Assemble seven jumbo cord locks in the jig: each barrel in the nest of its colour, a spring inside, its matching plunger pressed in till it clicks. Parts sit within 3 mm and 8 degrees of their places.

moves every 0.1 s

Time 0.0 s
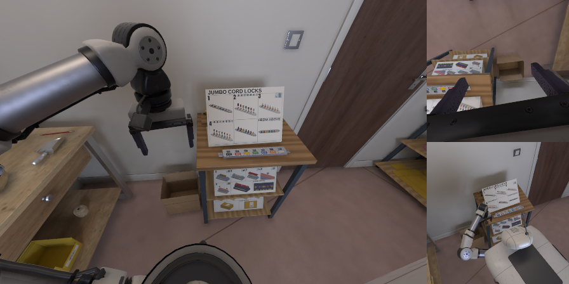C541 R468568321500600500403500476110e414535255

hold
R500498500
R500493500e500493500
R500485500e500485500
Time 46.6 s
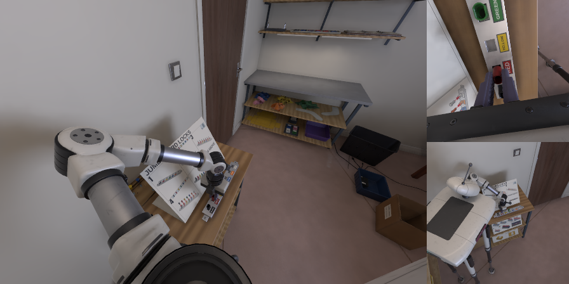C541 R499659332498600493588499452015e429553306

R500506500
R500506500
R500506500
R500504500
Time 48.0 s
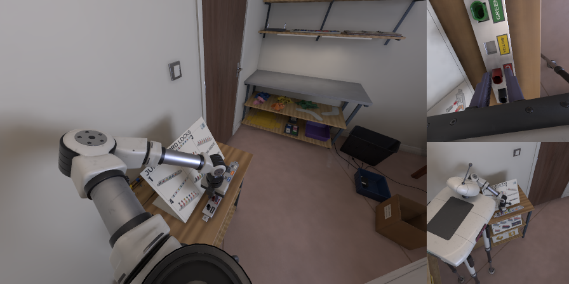C541 R499661332498600494588499452025e429556307

R500489500
R499477501
R495465503e491487484
R490458504499500500500e483495477
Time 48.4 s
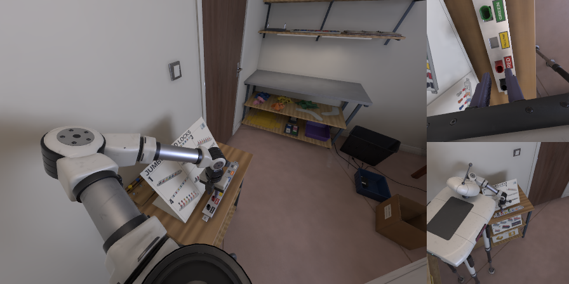C541 R498651333498600495588500452025e428551304

R482453508499497500500e477502471
R477452511500492500500e480496470
R474452512500487499500e482497470
R473452512500484499500e485497472
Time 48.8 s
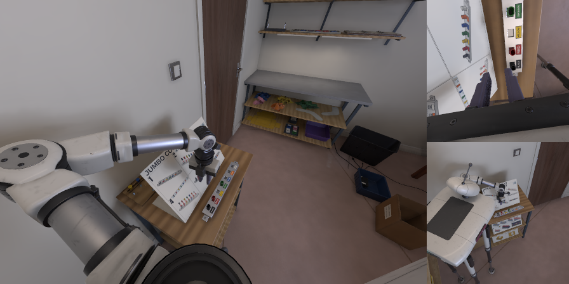C541 R488630338499600495593499464025e419550291

R472453512500482500500e490492475
R472454513500482500500e492494479
R471454513500482500500e493498483
R470455514500482500500e495494484
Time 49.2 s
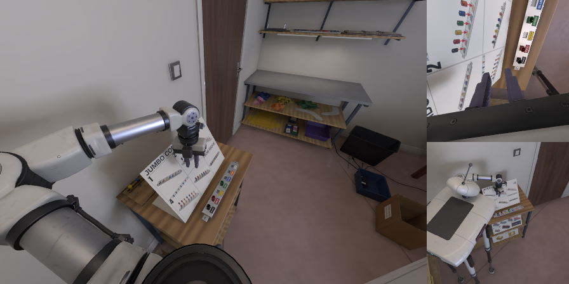C541 R476611343501600495599499490025e415548282

R467457515501481500500e499487485
R464460517501481500500
R461465518500482500500
R458471520500482501500
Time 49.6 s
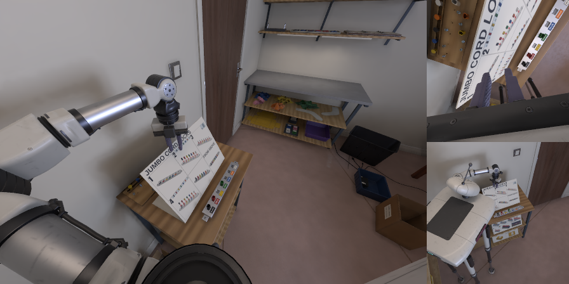C541 R461595351502600496599499516025e415543276

R455480522501482501500
R453489523501482501500
R452501523501482500500
R454514523500482501500
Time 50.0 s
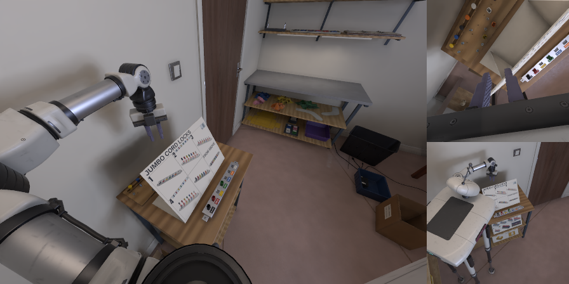C541 R441592361503600498591499542025e415542276

R461530518500482501500
R471542513501482501500
R483550506501482501500
R492554502501482502500
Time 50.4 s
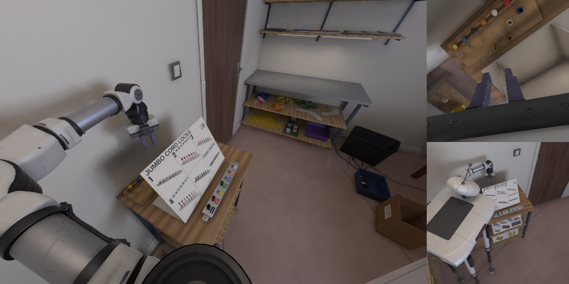C541 R431610365502600498576499565025e414549278

R497556499501482502500
R499556498501483501500
R500555498501486500500
R500555498500490500500
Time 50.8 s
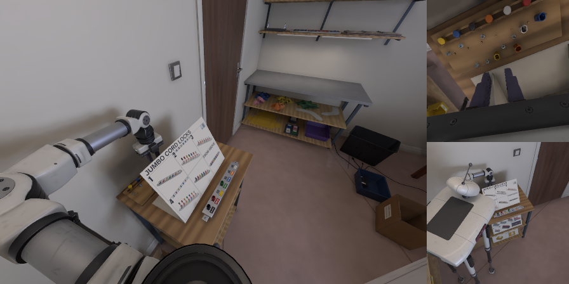C541 R430633365502600499560500580025e411558279

R501553498500495501500
R501548499
R500539499
R500529499
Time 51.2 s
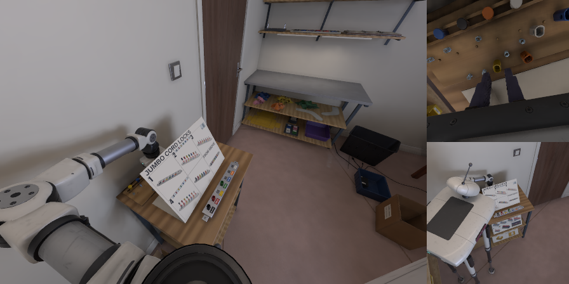C541 R431652364501600499558500582025e410567281

R500515500
R500505500
hold
hold
R499504499500498500500
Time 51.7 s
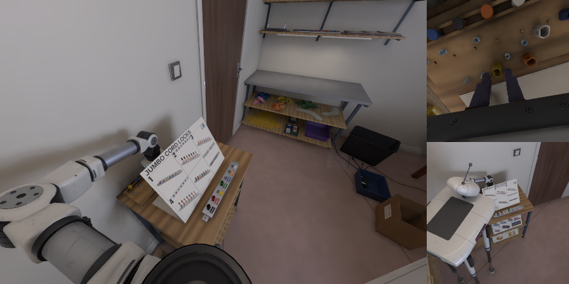C541 R431655364501600499558500582025e410569281

R499509498500496499500
R500513498
R500513500501499500500
R500509500
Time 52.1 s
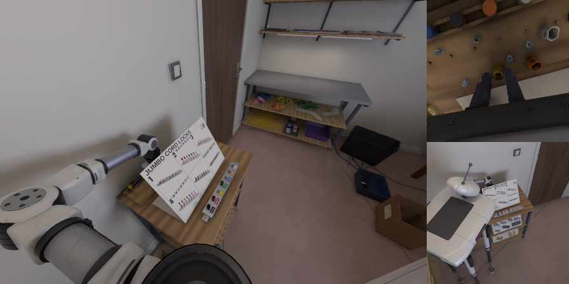C541 R431659364502600500555499584025e410572281

R500505500
R500502500
hold
R500500500500500500475
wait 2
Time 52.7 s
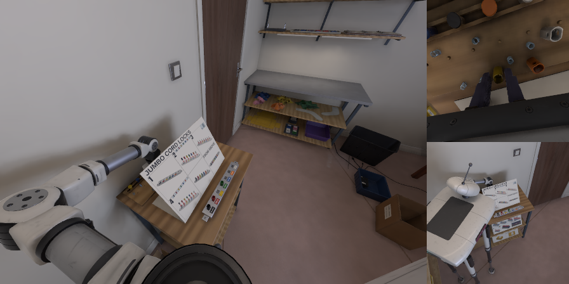C541 R431661364502600500555499584025e410572281

hold
hold
hold
hold
hold
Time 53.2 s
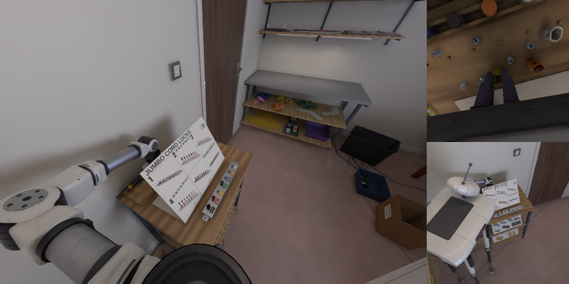C541 R431661364502600500555499584015e410572281

R500489500
R500477500
R500465500e499485494
R500457501
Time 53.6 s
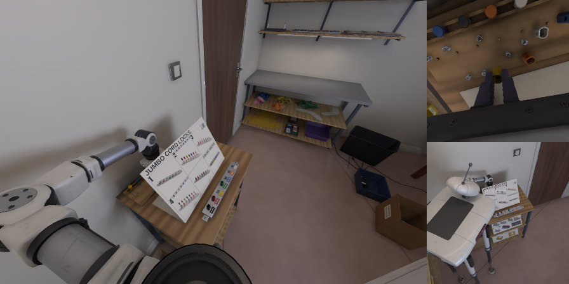C541 R430650364502600500555499584015e409569280

R500451502
R500447503
R501446504499504500500
R502446505499508500500
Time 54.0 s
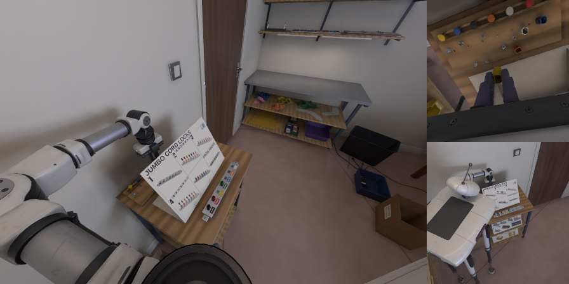C541 R431628365501600500558500582015e411558278

R502447505500513499500
R502447505500516499500
R504447505500518500500
R509448504500519500500
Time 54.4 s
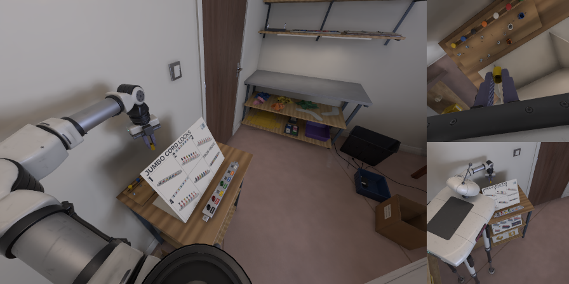C541 R431608367502600500573499568015e414549279

R518452499500519500500
R527458494500518500500
R537470489500518500500
R544482484500518500500
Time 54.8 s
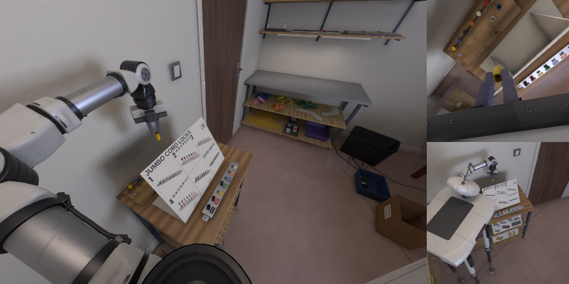C541 R444590364501600500590499543014e417541279

R548496482500518499500e498507501
R548507481499518499500e495519507
R547518482499518499500e496519510
R545525484500518500500e498514510
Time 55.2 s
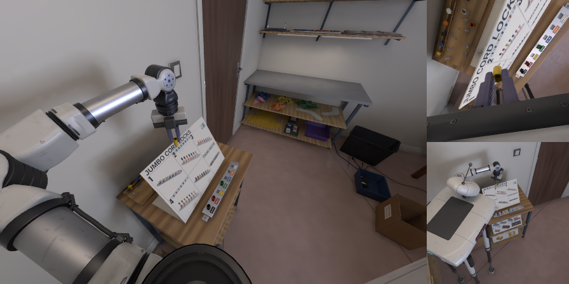C541 R464593356501600499598499518014e416545281

R542532486500519500500
R538537487500519500500
R534540489500518499500
R532542490500518499500
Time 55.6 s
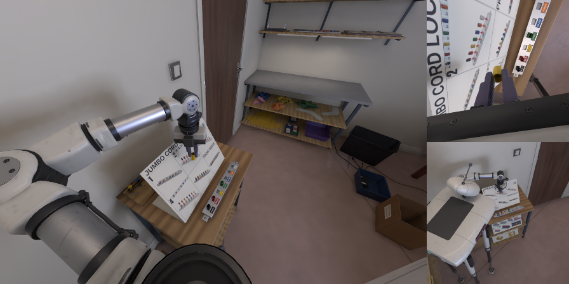C541 R480609350501600499600499490014e416552286

R530544491500518500500
R529545491500518500500
R529545492500518500500
R529545492500518500500
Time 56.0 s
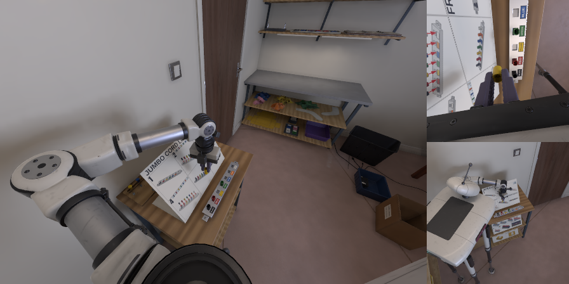C541 R492628347501600499593499464014e418560295

R528546492500515500500
R526546492500511499500
R522545493501506499500
R517543495501502500500e510526515
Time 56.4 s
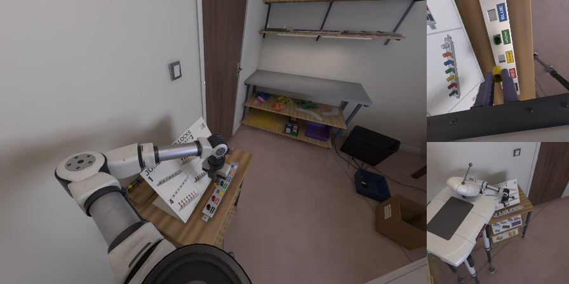C541 R503647343501600499587498451014e423570303

R510536497
R504528499
R500515499
hold
